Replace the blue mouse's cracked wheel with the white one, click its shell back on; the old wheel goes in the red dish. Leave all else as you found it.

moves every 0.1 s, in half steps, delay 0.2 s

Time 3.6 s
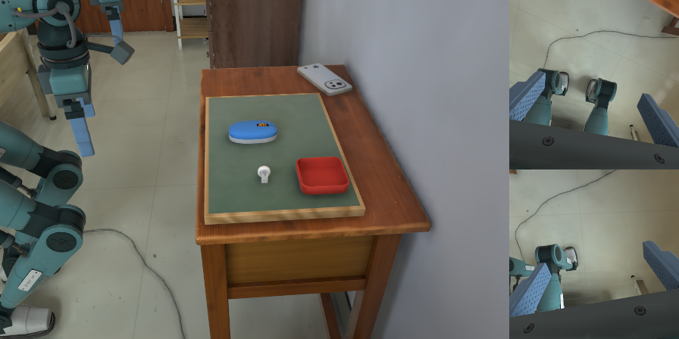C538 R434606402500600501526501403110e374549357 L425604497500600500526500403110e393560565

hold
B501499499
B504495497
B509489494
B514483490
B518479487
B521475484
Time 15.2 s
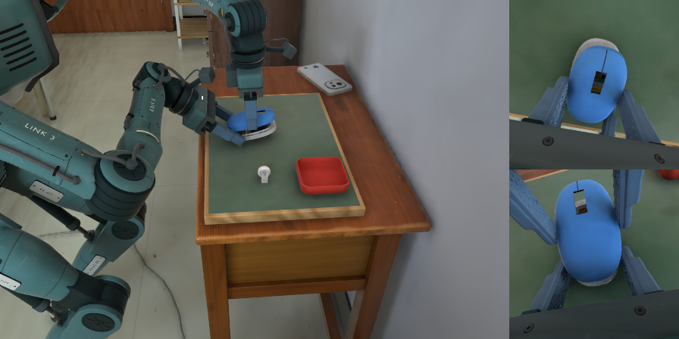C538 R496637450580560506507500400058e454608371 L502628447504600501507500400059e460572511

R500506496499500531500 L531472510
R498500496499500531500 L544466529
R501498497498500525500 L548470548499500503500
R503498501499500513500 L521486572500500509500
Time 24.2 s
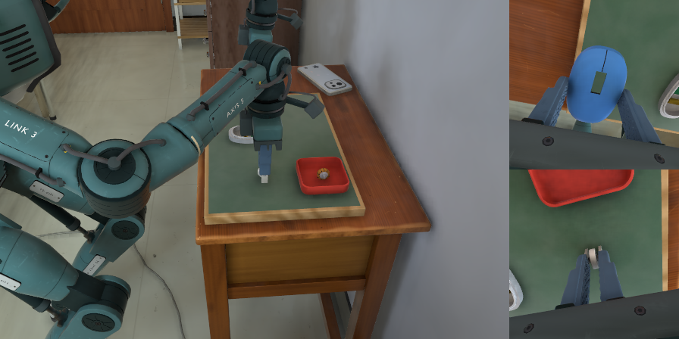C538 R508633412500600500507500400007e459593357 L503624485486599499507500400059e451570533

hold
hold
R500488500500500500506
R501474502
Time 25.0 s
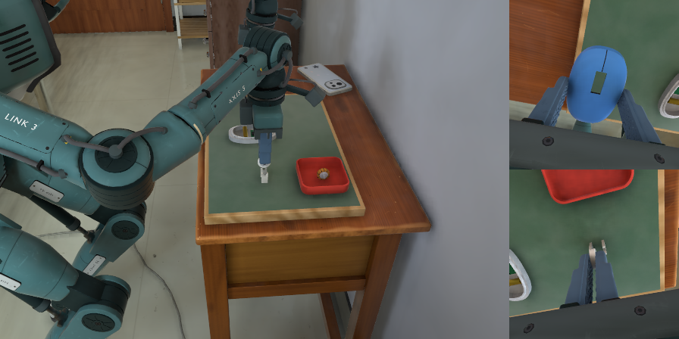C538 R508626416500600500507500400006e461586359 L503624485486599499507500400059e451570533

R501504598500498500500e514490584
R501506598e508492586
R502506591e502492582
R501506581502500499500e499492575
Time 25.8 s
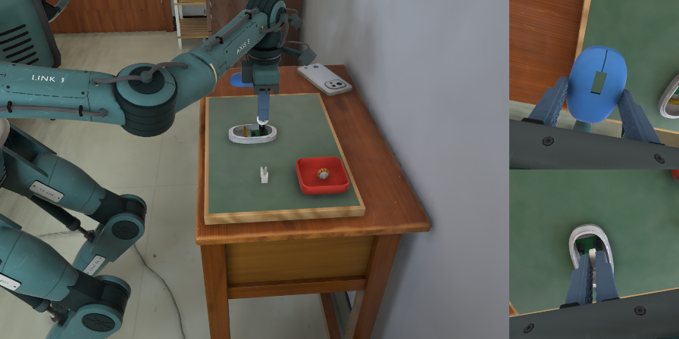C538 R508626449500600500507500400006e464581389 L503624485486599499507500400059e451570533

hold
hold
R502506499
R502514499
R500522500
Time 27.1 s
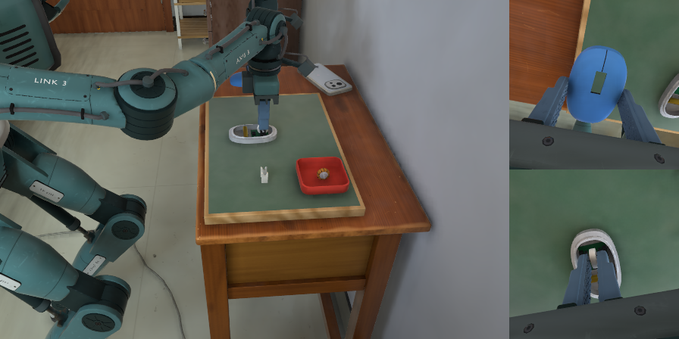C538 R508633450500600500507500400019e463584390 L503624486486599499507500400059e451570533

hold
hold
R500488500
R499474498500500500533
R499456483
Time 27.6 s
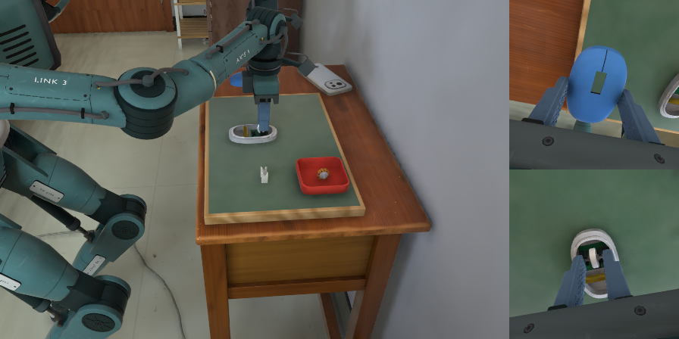C538 R508632450500600500507500400022e463583390 L503624485486599499507500400059e451570533

R501446462
R499456435
R498472413
R497480402e497496407
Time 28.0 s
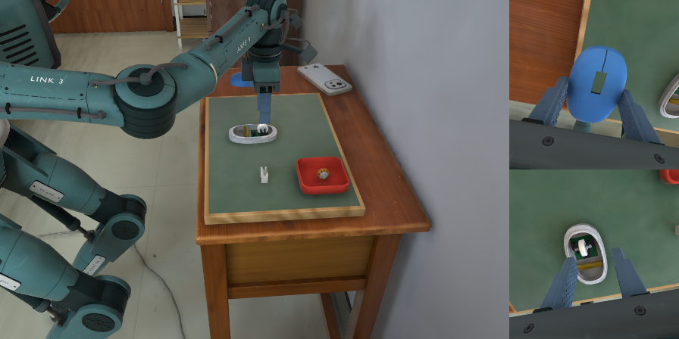C538 R508622442500600500507500400051e465581382 L503624486486599499507500400059e451570533

R496478403e494476404
R496478409500500500500e490478415
R498484422e486490431
R499490444e490490454 L500502489
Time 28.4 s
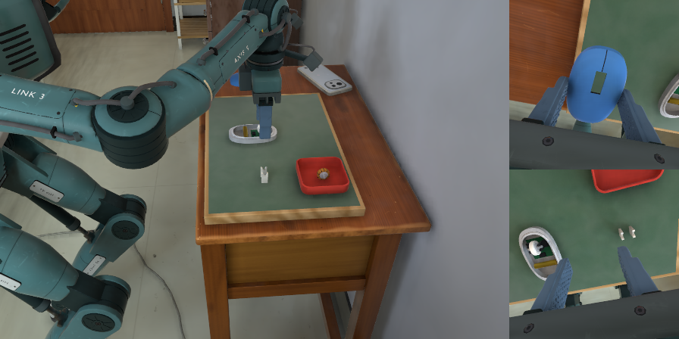C538 R508617421500600500507500400055e463578361 L503623485486599499507500400059e451570533

R498492466e494488472 L497500473
R500496485 L492500449
R500500496 L489500428501498502500
R500500500 L489502417
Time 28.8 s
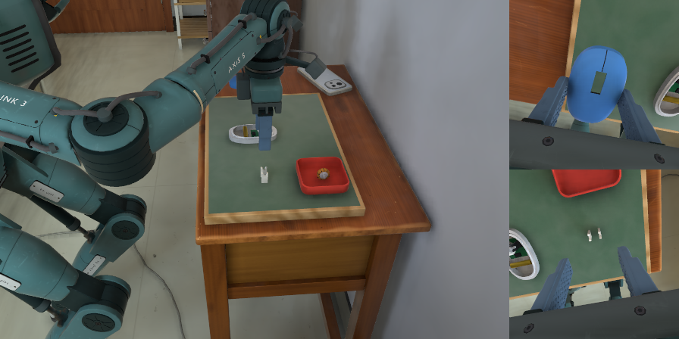C538 R507615412500600500507500400055e462576354 L502624479486599499507500400059e452570530

L488502420
L491502441
L494500463497500499500
L497500484
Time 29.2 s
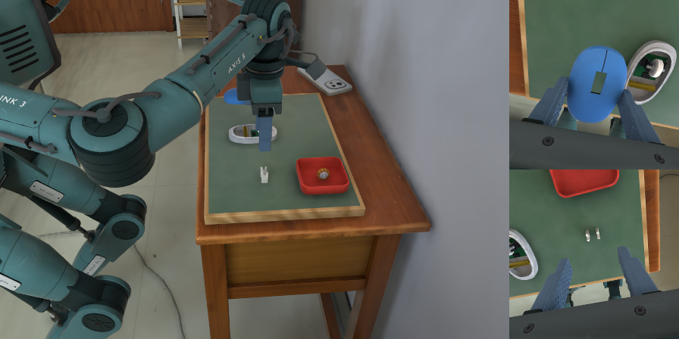C538 R507615412500600500507500400055e462576354 L499624463486599500508501400059e457571520

hold
L500500500
hold
L502500499
L504502489501500502500
L506506475
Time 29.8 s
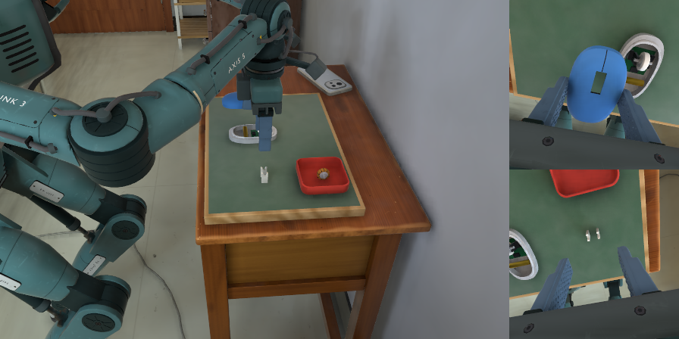C538 R507615412500600500507500400055e462576354 L499624461486599499508500400059e457571519

L513510457502500504500
L517514442500500504500
L514520448
L510528465500500500500
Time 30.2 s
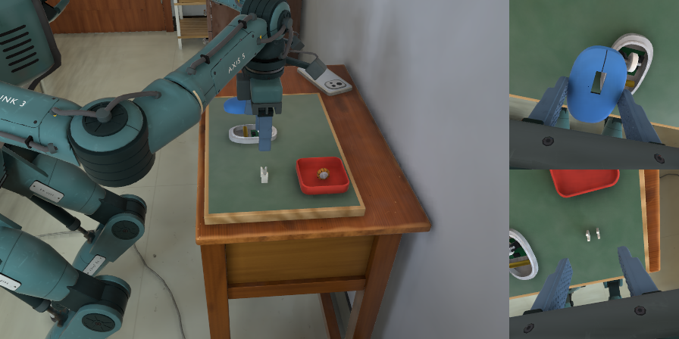C538 R507615412500600500507500400055e462576354 L501626454483599499508501400059e460572509

L506532484
L502532495
L501524502
L501514502
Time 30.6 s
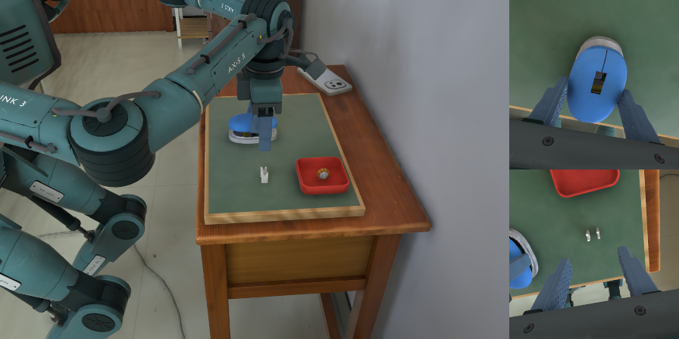C538 R507615412500600500507500400055e462576354 L503632447483598499508501400059e461575503

L500510500
L500508500
hold
hold
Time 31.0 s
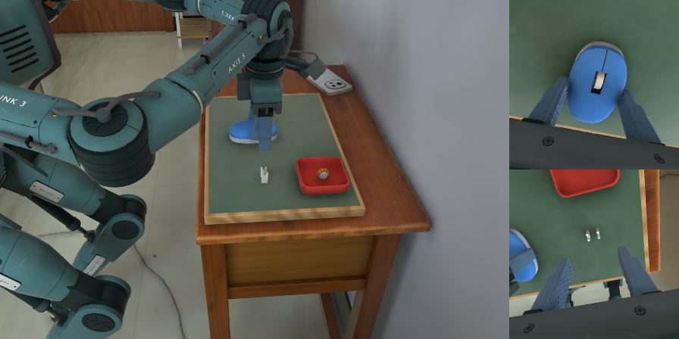C538 R507615412500600500507500400055e462576354 L503635448483599499508501400059e461576503

L498512501500500500500
L498518501
L498526501
L496532500
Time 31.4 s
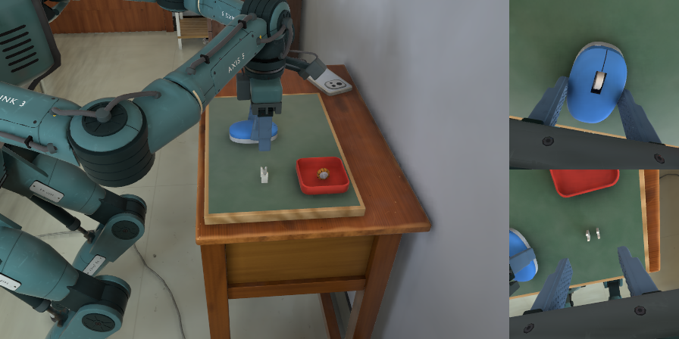C538 R507615412500600500507500400055e462576354 L503635448483598499508500400059e461576503

L496538500
L496544500
hold
L496542500
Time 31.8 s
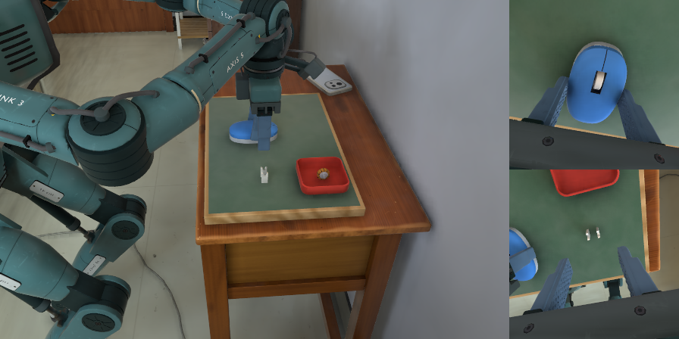C538 R507615412500600500507500400055e462576354 L503635447483599499508500400059e461577503

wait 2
L496532500
L498522501
L498512501
L500502500
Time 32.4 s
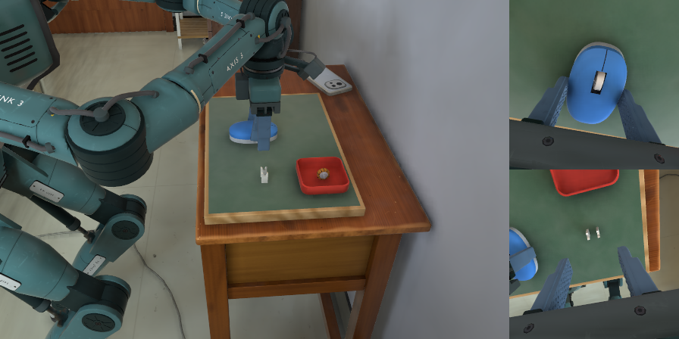C538 R507615412500600500507500400055e462576354 L503635448483599499508500400059e461577503

L500500500
L500500500501500502518
hold
hold
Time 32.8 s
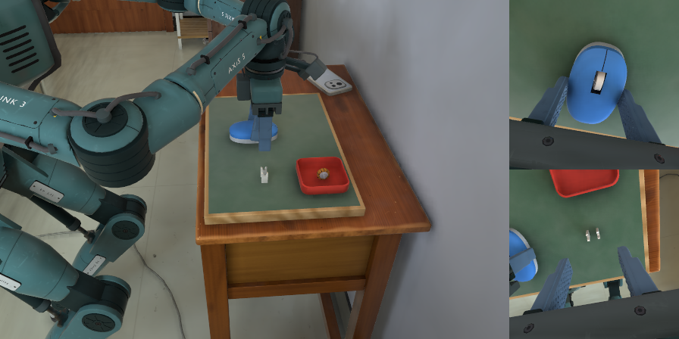C538 R507615412500600500507500400055e462576354 L503635448483599499508500400059e461576503

hold
hold
L500490500
L500478500
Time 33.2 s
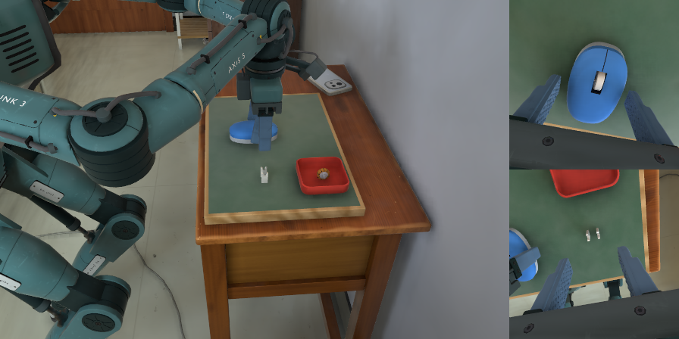C538 R507615412500600500507500400055e462576354 L503635448482598499508501400077e461576503

L499456503
L497440508499500498500
L491436519500500496500
L486442528500500496500
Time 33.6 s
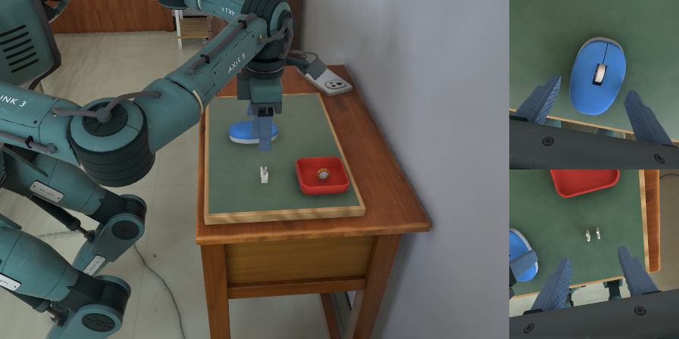C538 R507615412500600500507500400055e462576354 L503628448482598499508501400077e461572505

L489458525
L494476516501500497500
L496490506
hold
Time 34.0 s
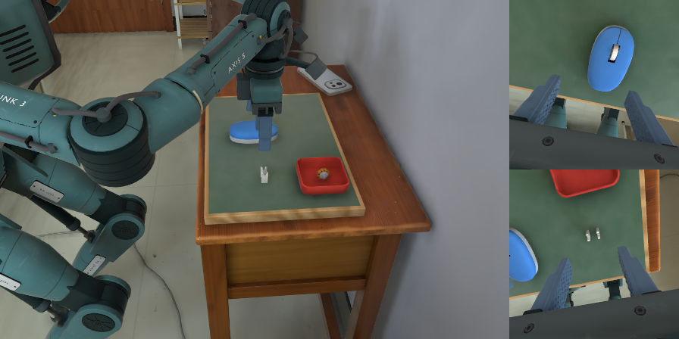C538 R507615412500600500507500400055e462576354 L501617453485599499508500400077e460568511

hold
hold
hold
hold
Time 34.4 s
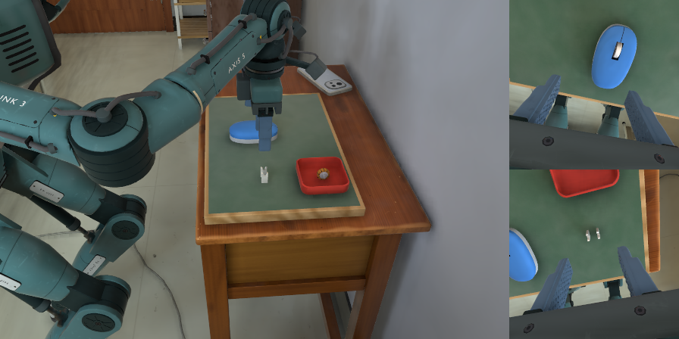C538 R507615412500600500507500400055e462576354 L500616453486599500508501400077e460567512

hold
hold
hold
hold
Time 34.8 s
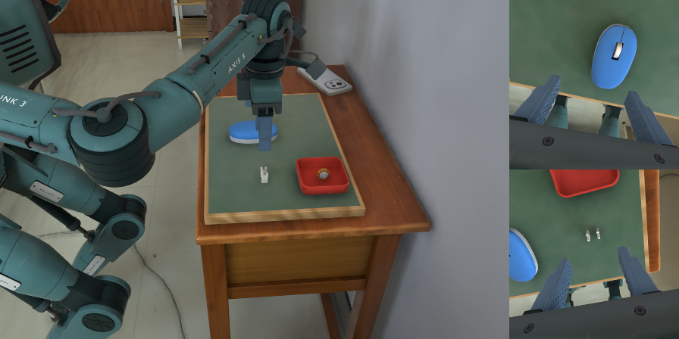C538 R507615412500600500507500400055e462576354 L500616453486599500508501400077e460567512

hold
hold
hold
hold
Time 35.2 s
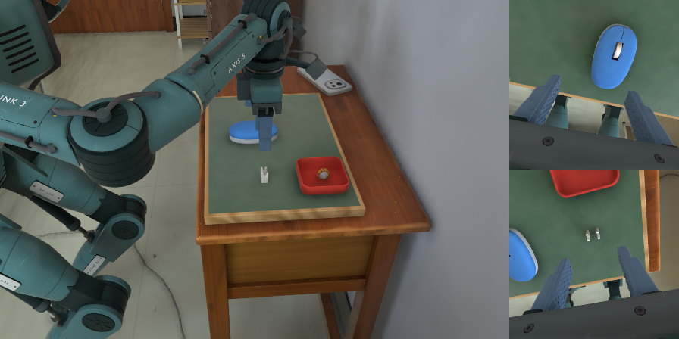C538 R507615412500600500507500400055e462576354 L500616453486599500508501400077e460567512

done
